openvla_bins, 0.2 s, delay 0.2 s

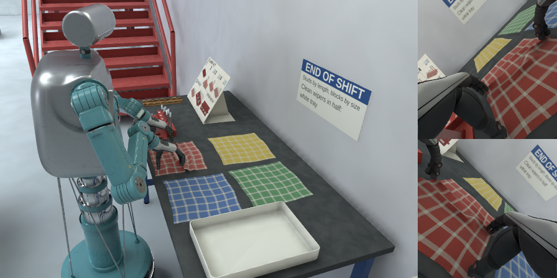R -169 111 1427, 5 86 51, 95 -19 23, 85, tips 15 -3 125, 21 97 125, 5 96 126. L -233 10 1605, 6 86 51, -95 20 -23, 85, tips 15 3 125, 21 -97 125, 4 -97 125. Base. Camera 834, 2 -87 -49

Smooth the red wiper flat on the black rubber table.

126 131 129 128 128 128 224 128 128 128 128 128 128 128 128 128 126 131 129 128 128 128 226 128 128 128 128 128 128 128 128 128 128 128 128
